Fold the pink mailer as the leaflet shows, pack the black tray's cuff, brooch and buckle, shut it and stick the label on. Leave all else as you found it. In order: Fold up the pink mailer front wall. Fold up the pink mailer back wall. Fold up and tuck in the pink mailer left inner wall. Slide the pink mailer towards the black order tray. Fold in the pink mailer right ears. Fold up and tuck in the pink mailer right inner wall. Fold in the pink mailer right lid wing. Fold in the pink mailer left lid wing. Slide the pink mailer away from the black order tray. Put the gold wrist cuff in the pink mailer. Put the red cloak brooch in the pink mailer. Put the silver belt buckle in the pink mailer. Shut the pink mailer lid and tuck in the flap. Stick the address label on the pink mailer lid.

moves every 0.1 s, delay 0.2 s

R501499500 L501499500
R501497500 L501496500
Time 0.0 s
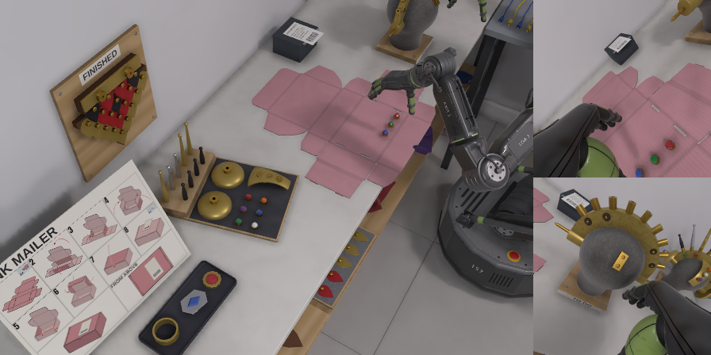C551 R655770641500600500425500566096t515488623i521606624m504606625r487607622l472604602e726733681 L589787555500600500574500433096t515512623i521394624m504394625r487393622l472396602e635780483

R501491501e499492500 L501491501e500492500
R501483501e499484500 L501483501e500485500
R501477501e500478499 L501477500e500479500
R501475500e500477498 L501474500e499476499
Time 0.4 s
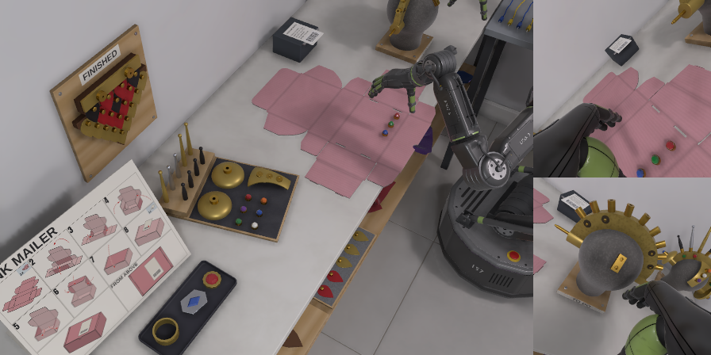C551 R655767641500600500425500566096t515488623i521606624m504606625r487607622l472604602e726732681 L589784556500600500574500433096t515512623i521394624m504394625r487393622l472396602e635779483

R501477500e499479499 L501476500e499478500
R501478500e499480500 L501478501e500480500
R501478500e499479500 L501478501e500480500
R502479500e500479500 L501478501e500480500
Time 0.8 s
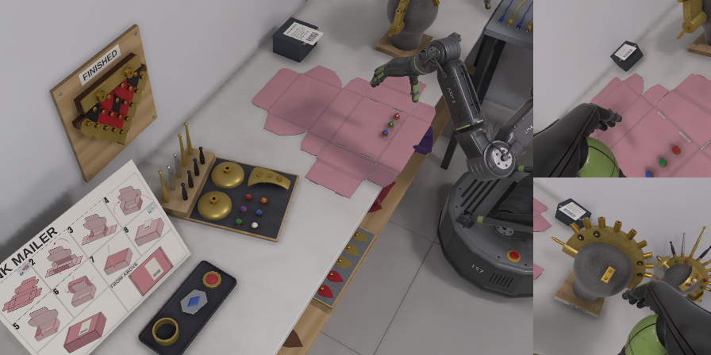C551 R655757641500600500425500566096t515488623i521606624m504606625r487607622l472604602e726723680 L589774555500600500574500433096t515512623i521394624m504394625r487393622l472396602e635768483

R502480500e500480500 L501479500e500482500
R501480501e499481500 L501480500e500482500
R501482501e499481500 L501481500e501484500
R501487500e499484501 L502487500e501490501
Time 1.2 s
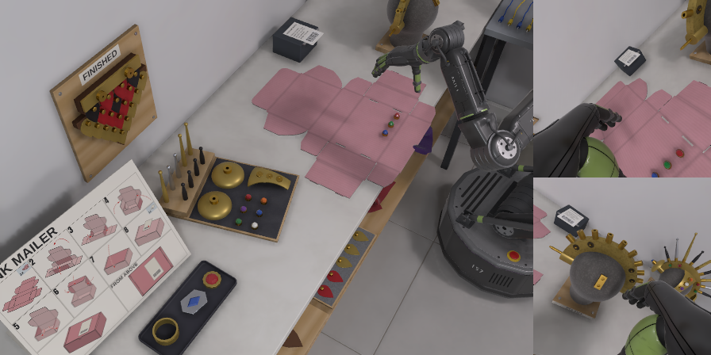C551 R655748641500600500425500566096t515488623i521606624m504606625r487607622l472604602e726714680 L589765556500600500574500433096t515512623i521394624m504394625r487393622l472396602e635759483

L502494500
hold
hold
hold
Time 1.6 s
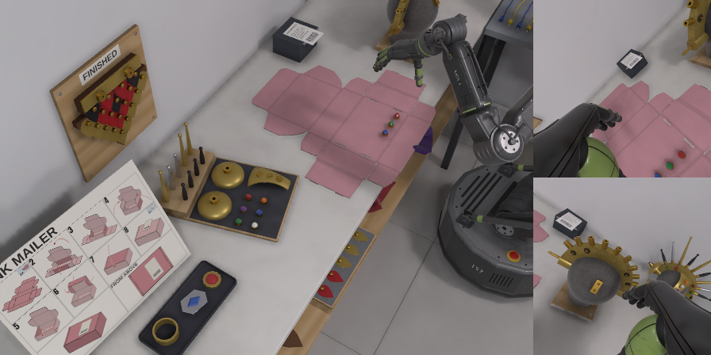C551 R655744641500600500425500566096t515488623i521606624m504606625r487607622l472604602e726707681 L589761555500600500574500433096t515512623i521394624m504394625r487393622l472396602e635754483

hold
hold
B499504501
B498511502
L500499499 B498519504
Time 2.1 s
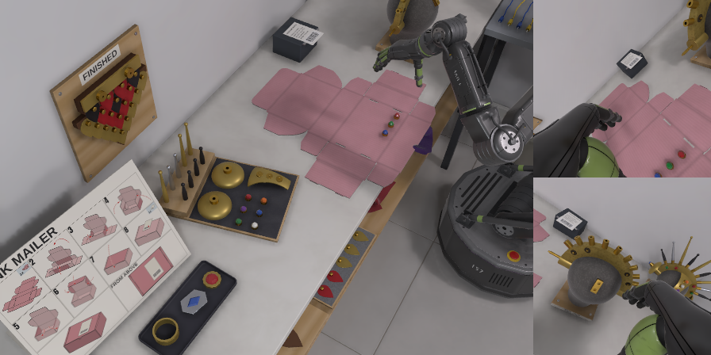C551 R655744641500600500425500566096t515488623i521606624m504606625r487607622l472604602e726708681 L589761555500600500574500433096t515512623i521394624m504394625r487393622l472396602e635754483

B497526506
B495532508
B494538508
B494543509
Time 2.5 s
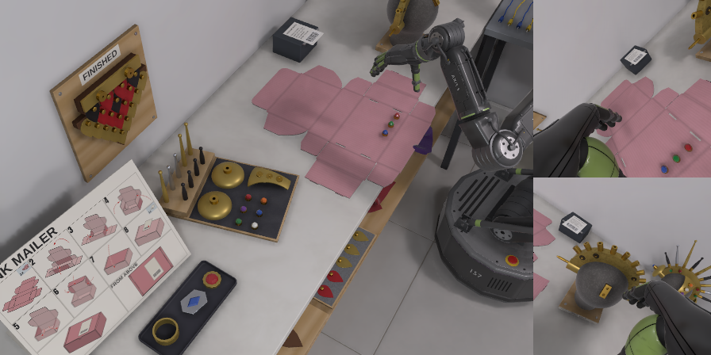C551 R650744635499600500424500565096t515488623i521606624m504606625r487607622l472604602e720707674 L585761548500600500575500434096t515512623i521394624m504394625r487393622l472396602e632754476

B493548511
B492552512
B492556512
B492558513
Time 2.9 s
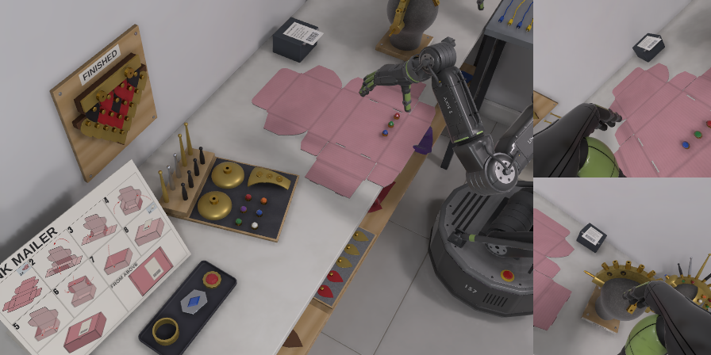C551 R638744616500600500422500563096t515488623i521606624m504606625r487607622l472604602e707707658 L575761528500600500577500436096t515512623i521394624m504394625r487393622l472396602e625754457

B491560514
B491561514
B491560513
B491558513
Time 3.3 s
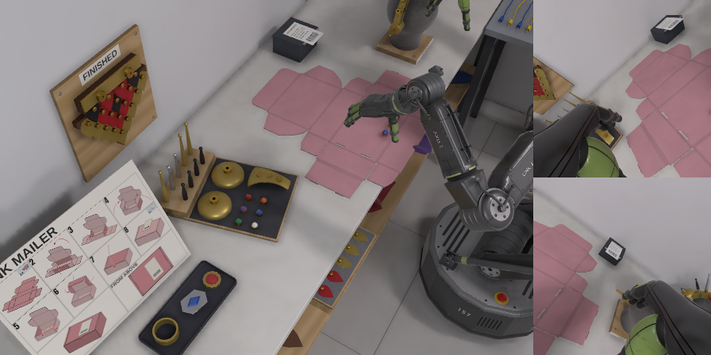C551 R622744591500600500420500560096t515488623i521606624m504606625r487607622l472604602e690707636 L563761500500600500579500439096t515512623i521394624m504394625r487393622l472396602e615754431

B491557512
B492554512
B493550511
B493546510
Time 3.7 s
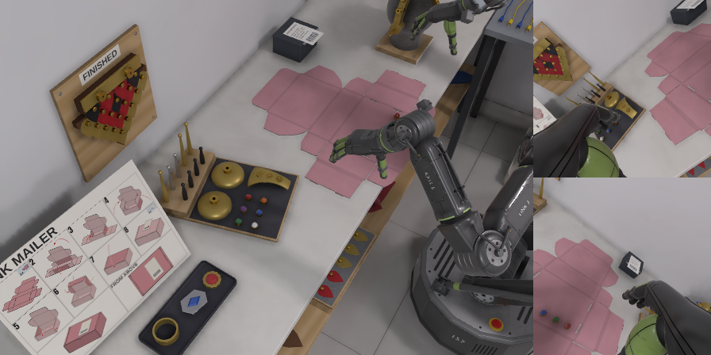C551 R608744564500600500418500557096t515488623i521606624m504606625r487607622l472604602e674707612 L552761471500600500582500442096t515512623i521394624m504394625r487393622l472396602e607754405

B494540509
B495535508
B496528507
B497522505
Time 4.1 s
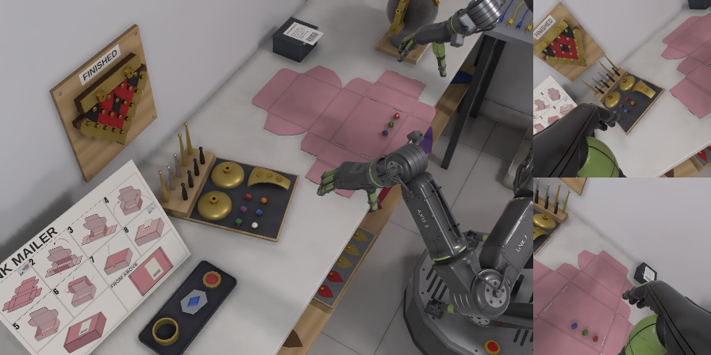C551 R596744542500600500416500554096t515488623i521606624m504606625r487607622l472604602e661708593 L544761448500600500583500445096t515512623i521394624m504394625r487393622l472396602e601754384

B498515503
B499507501
hold
hold
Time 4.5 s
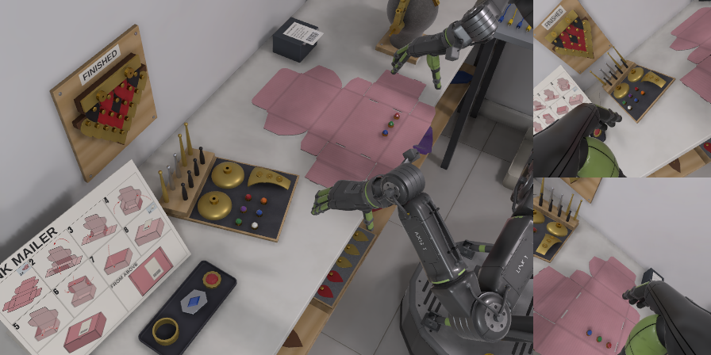C551 R591744532500600500415500553096t515488623i521606624m504606625r487607622l472604602e656708583 L540761436500600500584500446096t515512623i521394624m504394625r487393622l472396602e598754373

hold
hold
hold
hold
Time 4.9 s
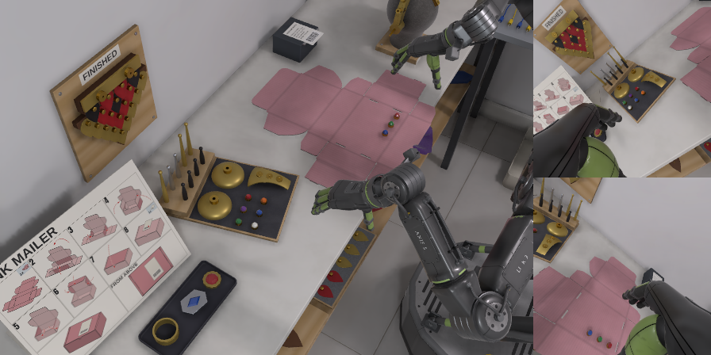C551 R592744532500600500415500553096t515488623i521606624m504606625r487607622l472604602e655708583 L541761437500600500584500446096t515512623i521394624m504394625r487393622l472396602e598754373

hold
hold
hold
R502501499498500500500
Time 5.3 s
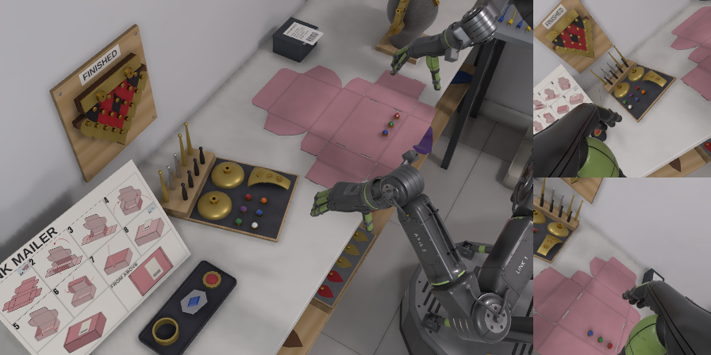C551 R591744532500600500415500553096t515488623i521606624m504606625r487607622l472604602e655707583 L540761436500600500584500446096t515512623i521394624m504394625r487393622l472396602e598754373

R503504496495501499500 L501499500
R504507493491501498500e501504503
R507511489485502496500e503506506
R509513485480504495500e504511509
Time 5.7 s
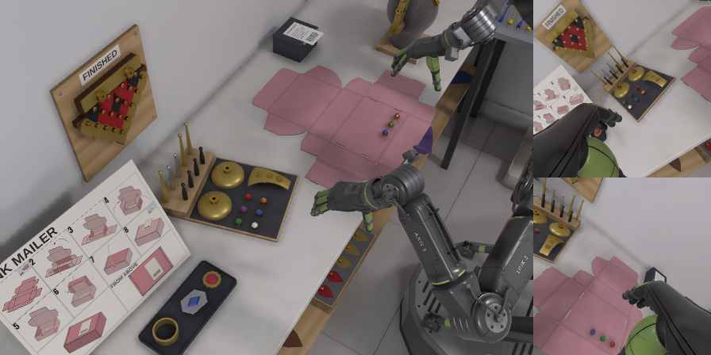C551 R592745531500600497415502553096t515488623i521606624m504606625r487607622l472604602e655708583 L540761436500600500584500446096t515512623i521394624m504394625r487393622l472396602e598754373

R511514481476506494500e505514511
R514513478471508492500e507517513
R516509474466510489500e509519514
R517504472462513486500e511521515
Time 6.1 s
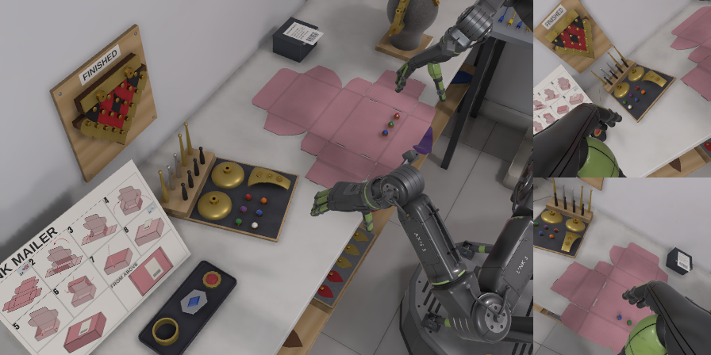C551 R595751523507595469419524554096t515488623i521606624m504606625r487607622l472604602e657713587 L540761436500600500584500446096t515512623i521394624m504394625r487393622l472396602e598754373

R517498472459516484500e512524515
R516490474457519480500e514524515
R513482478455522476500e516527515
R508475485453525472500e519529515
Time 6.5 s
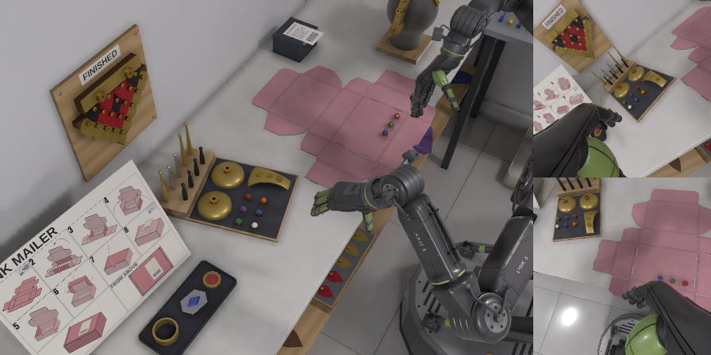C551 R602752509512561422439566543096t515488623i521606624m504606625r487607622l472604602e662722594 L540761436500600500584500446096t515512623i521394624m504394625r487393622l472396602e598754373

R501470495451526468500e522527514
R494468507450527464500e525526513
R488471519450528460500e527528512
R482477531450528457500e528528510
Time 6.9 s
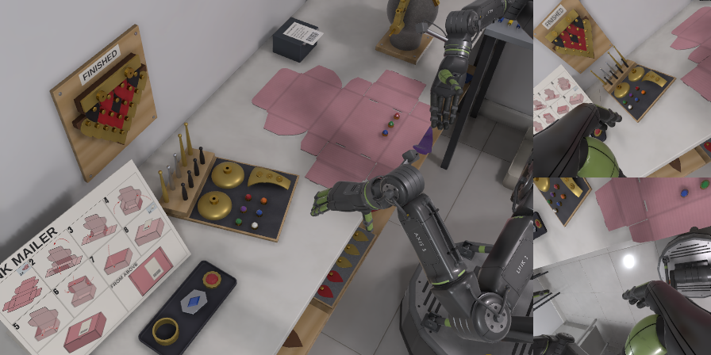C551 R604739502489494401483599496096t515488623i521606624m504606625r487607622l472604602e670733600 L540761436500600500584500446096t515512623i521394624m504394625r487393622l472396602e598754373

R478486542450528455500e530527508
R476497552450527454500e532522507
R478511557450526454500
R482525560451525455500
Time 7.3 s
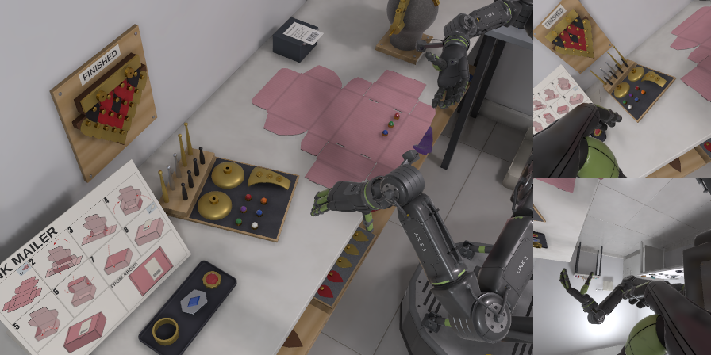C551 R594728515434456439523565428096t515488623i521606624m504606625r487607622l472604602e682745605 L540761436500600500584500446096t515512623i521394624m504394625r487393622l472396602e598754373

R488536559453524456500
R495546556455523457500
R504551549457522460500
R511554543460522463500
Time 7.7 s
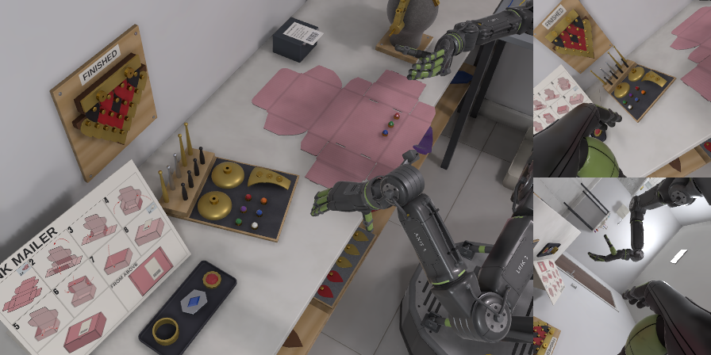C551 R584740543400494495506484402096t515488623i521606624m504606625r487607622l472604602e696752606 L540761436500600500584500446096t515512623i521394624m504394625r487393622l472396602e598754373

R517555536463521465500
R521552528467519469500e524504498
R524547522471518472500e520504497
R525541516475517475500e517503497
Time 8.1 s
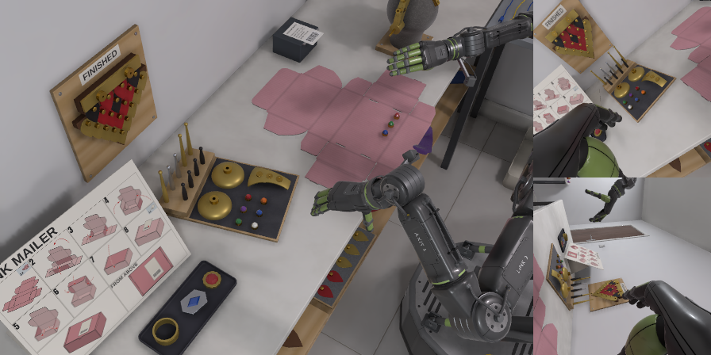C551 R588766563416553511454441433096t515488623i521606624m504606625r487607622l472604602e708754606 L540761436500600500584500446096t515512623i521394624m504394625r487393622l472396602e598754373

R525535511479514478500
R522528507484511483500
R518521505488509487500
R513514503491507490500
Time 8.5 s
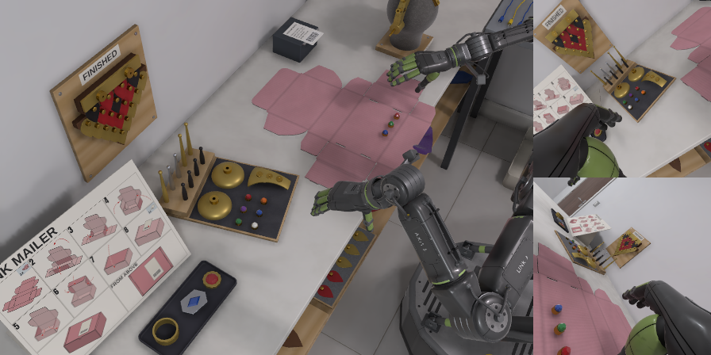C551 R600786570445583502420447472096t515488623i521606624m504606625r487607622l472604602e716755605 L540761436500600500584500446096t515512623i521394624m504394625r487393622l472396602e598754373

R508508502495504494500
hold
hold
hold
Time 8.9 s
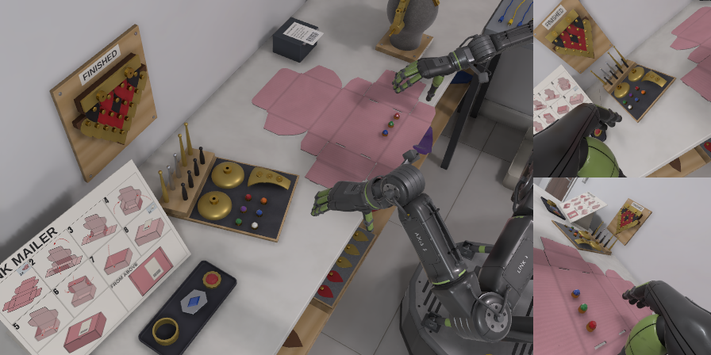C551 R606793571458591494410458488096t515488623i521606624m504606625r487607622l472604602e719755604 L540761436500600500584500446096t515512623i521394624m504394625r487393622l472396602e598754373

hold
hold
R501498500
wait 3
R497501499499505497500t500511501i500489501m500488500r500488500l500491504
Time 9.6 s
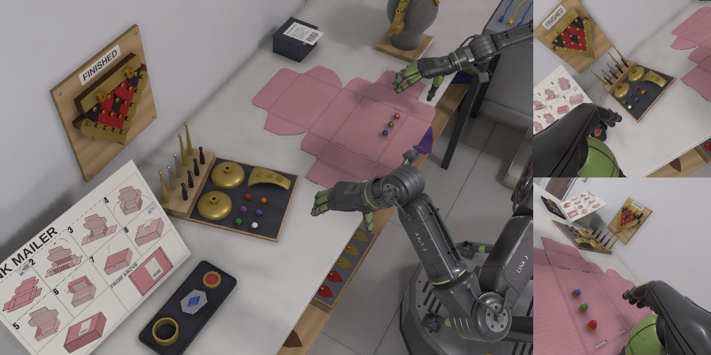C551 R606793571458591495410458488096t515488623i521606624m504606625r487607622l472604602e719755604 L540761436500600500584500446096t515512623i521394624m504394625r487393622l472396602e598754373

R494503497498509494500
R493504496498511493500t500513501i500487501m500488500r500489500l500493504
R493504496499512493500t500512500i500489500m500488500r500489500l501494503
R493504496499512493500t500513500i500488500m500488500r500488500l501486503
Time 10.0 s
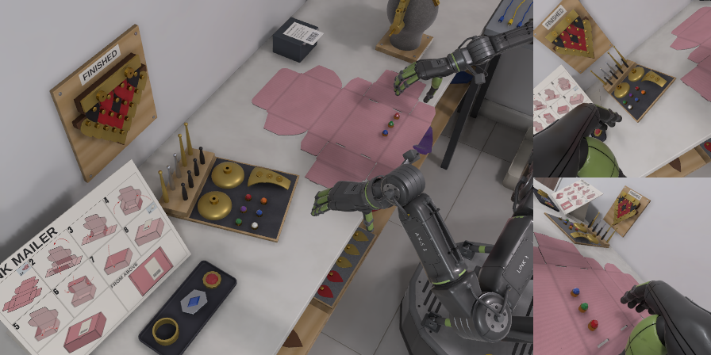C551 R605794570463593496407463497083t515498624i521595625m504596625r488596622l472596606e716757605 L540761436500600500584500446096t515512623i521394624m504394625r487393622l472396602e598754373

R493503496499511493500t500512500i500490500m500488500r500488500l501482502
R493503497499511493500t500511500i500489500m500488500r500488500l500487501
R494504497498511493500t500505500i500498500m500499500r500494500l500497500
R494504497498511493500t501518497i500491499m500496499r500495500l500499500
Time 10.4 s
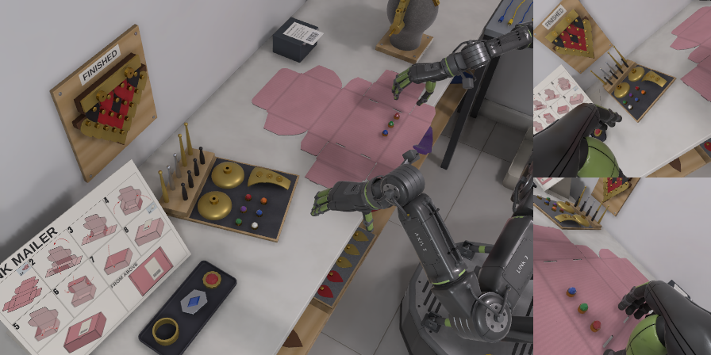C551 R602796569473596500405473514055t515512624i521582626m504582625r488583622l473580609e706761604 L540761436500600500584500446096t515512623i521394624m504394625r487393622l472396602e598754373

R493504497499511493500t500502500i500497500m500497500l500499500
R493504496499511493500t500507499i500494499m500495499r500498500
R493504496498511493500t501518496i500487498m500491499
R494504497498511493500t500497500i500501500m500499500
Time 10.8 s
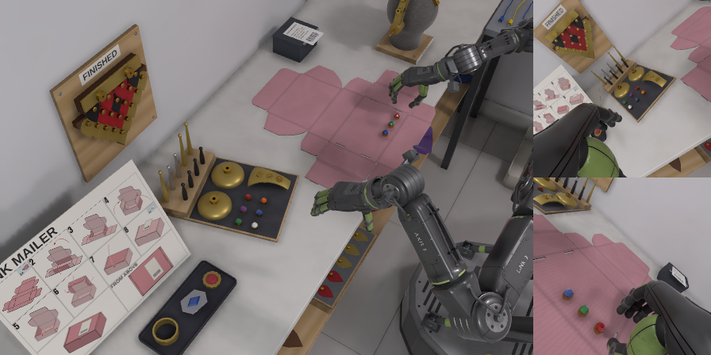C551 R599798567484599501406484531038t515523624i521574625m504577625r488577622l473578609e695765603 L540761436500600500584500446096t515512623i521394624m504394625r487393622l472396602e598754373

R494504497499511493500
R494504497499511493500
R494504497499511493500
R496502498499507496500t500498501
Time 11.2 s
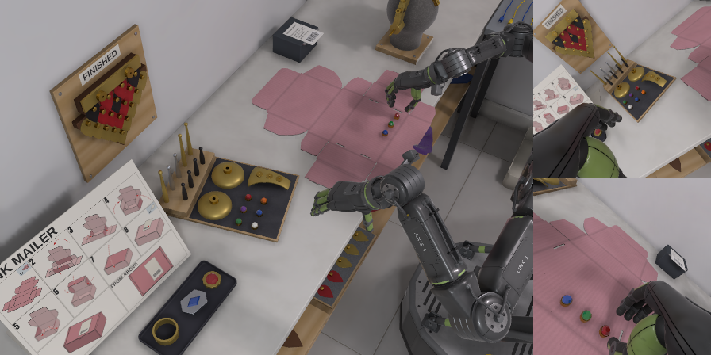C551 R596801565495600501412495547037t515522624i521574625m504574625r488576622l473578609e683767600 L540761436500600500584500446096t515512623i521394624m504394625r487393622l472396602e598754373

hold
R502499501500500500500
hold
R501499500
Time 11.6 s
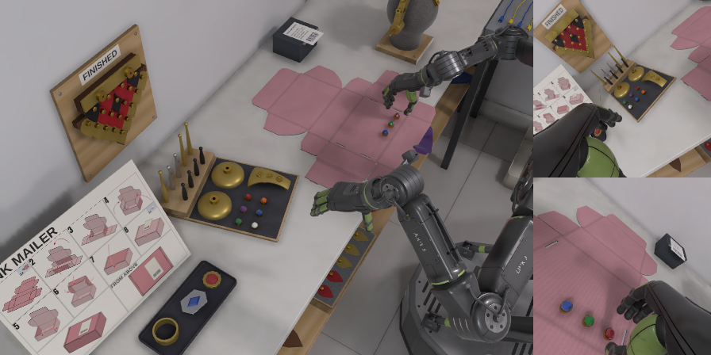C551 R595802565500600500416500554041t515519625i521575625m504575625r488576622l473578609e677768598 L540761436500600500584500446096t515512623i521394624m504394625r487393622l472396602e598754373

hold
R501504501t500505499i500498500m500499500r500496500l500496500
R501513502t501519496i500491499m500496499
R501517502t500507499i500497500m500499500r500496500
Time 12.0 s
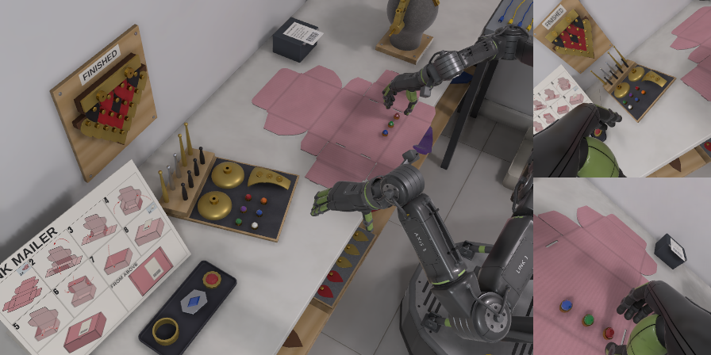C551 R595802565500600500416500554041t515519625i521575625m504575625r488576622l473578609e677768598 L540761436500600500584500446096t515512623i521394624m504394625r487393622l472396602e598754373

R501513502t502520495i500489498m500494499
R501510501t499492502i500502501m500499501
R501509500t499491502
R500509501t499488502i500505501
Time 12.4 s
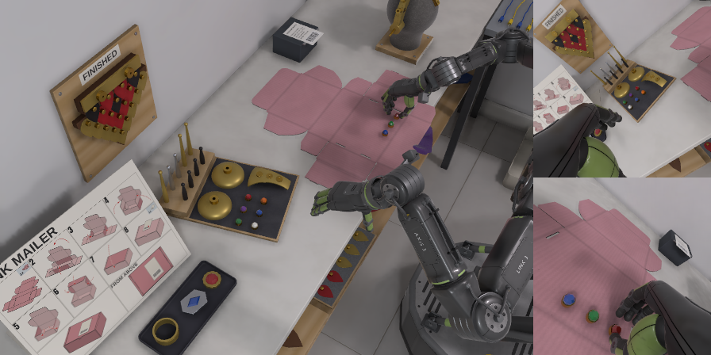C551 R595808565500600500416500554022t516532622i521567624m504571624r488571622l473574609e678770597 L540761436500600500584500446096t515512623i521394624m504394625r487393622l472396602e598754373

R500504501t500494501
Rt500499500
Ri500503500
hold
Ri500504500
Ri500503501m500502501
Rt500505500i500498501m500496501r500495500l500495500
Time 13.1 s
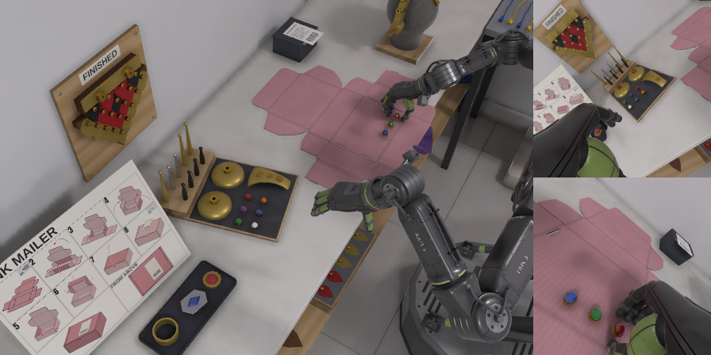C551 R595810565499600500416499554033t515522624i521570625m504570625r488571622l473574609e679771597 L540761436500600500584500446096t515512623i521394624m504394625r487393622l472396602e598754373

Rm500496500
R502501500t500505500i500495500m500495500r500495500l500495500
Rt500506500i500494500m500494500r500494500l500495500
Rt500506500i500493500m500495500r500495500l500495500
Rt500506500i500494500m500495500r500494500l500495500
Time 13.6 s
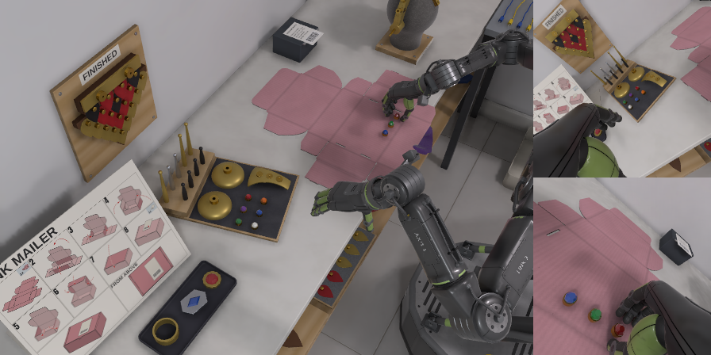C551 R595810565499600500416499554029t515524625i521570626m504566625r488567622l472569609e679771597 L540761436500600500584500446096t515512623i521394624m504394625r487393622l472396602e598754373

Rt500507500i500493500m500494500r500494500l500495500
Rt500509499i500493499m500495500r500494500l500495500
Rt500509499i500493500m500495500r500494500l500494500
R500502502t500510499i500493500m500494500r500494500l500494500
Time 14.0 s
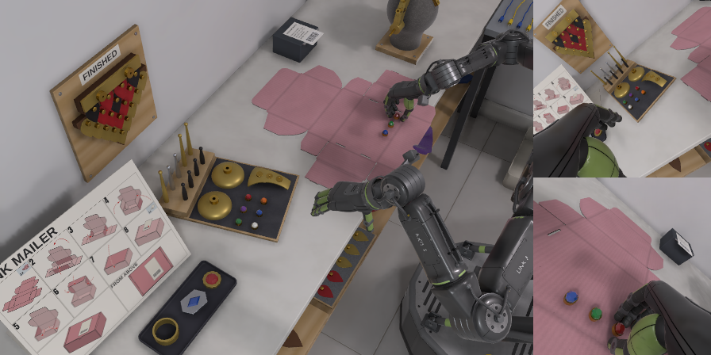C551 R595810565500600500416500554020t515527625i521562626m504560625r488560622l472563609e679771597 L540761436500600500584500446096t515512623i521394624m504394625r487393622l472396602e598754373

Rt501505499i500499500r500495500l500494500
Rt501507498i500497498m500499499r500496500l500494500
Rt501512497i500495498
Rt501515496i500494498m500500498
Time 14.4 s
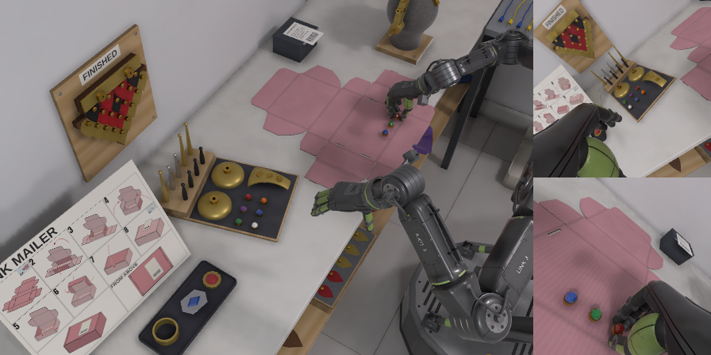C551 R595810565500600500416500554012t514529626i521557627m504555626r488553622l472556609e679771597 L540761436500600500584500446096t515512623i521394624m504394625r487393622l472396602e598754373

R501500501m500498499
R501497501i499494498r500499500
R500490501i499493498
R500480501e495489503
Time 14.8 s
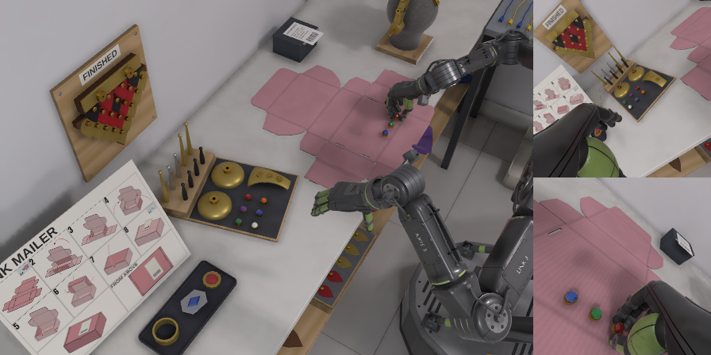C551 R595810565500600500416500554010t515531625i521557626m504555625r488550622l472552609e679771597 L540761436500600500584500446096t515512623i521394624m504394625r487393622l472396602e598754373

R500477501
Rm500498499l501499500
Rr500501500l501501500
Ri500498499
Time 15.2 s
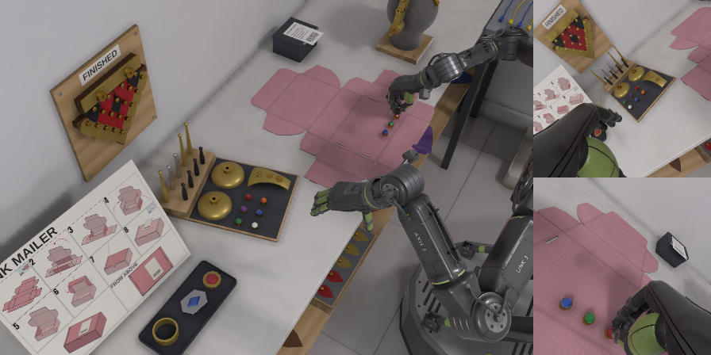C551 R595804565500600500416500554000t515541623i521552625m504554625r488550622l472552609e678768598 L540761436500600500584500446096t515512623i521394624m504394625r487393622l472396602e598754373

Rt500500502i500498501m500497501l500501500
hold
Rt500501501i500498500m500498501 L502501502
Ri500497499 L502505504500499499500
